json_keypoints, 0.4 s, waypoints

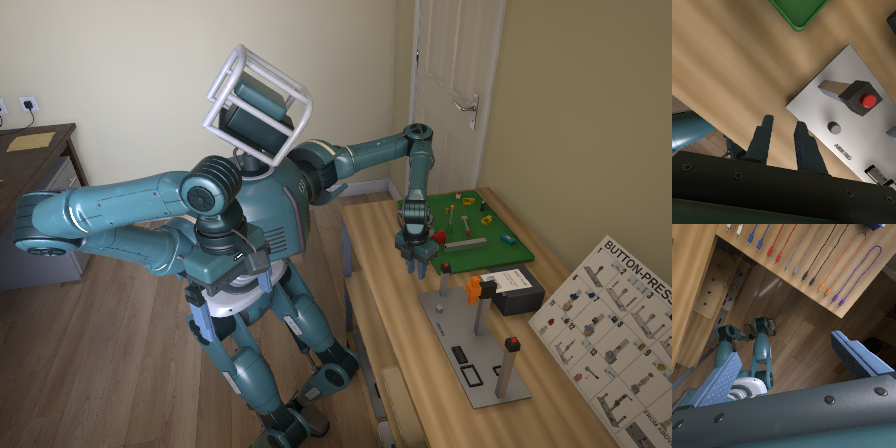R 328 -351 436, 0 0 -100, 0 -100 0, 110. L 354 245 93, 3 11 -99, 97 -23 0, 27. Base. Camera 748 -670 916, -49 67 -56, 82 57 -4
{"right": {"points": [328.3, -351.5, 556.5, 328.3, -286.4, 436.5, 328.2, -416.4, 436.4]}, "left": {"points": [350.5, 232.7, 212.1, 376.8, 240.0, 93.0, 331.3, 250.8, 92.7]}, "base": [0.0, 0.0, 0.000]}

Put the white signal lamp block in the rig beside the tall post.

{"right": {"points": [328.2, -350.8, 556.5, 328.3, -285.9, 436.5, 328.2, -415.9, 436.6]}, "left": {"points": [294.0, 344.3, 232.8, 324.1, 379.8, 119.8, 278.0, 387.3, 119.5]}}
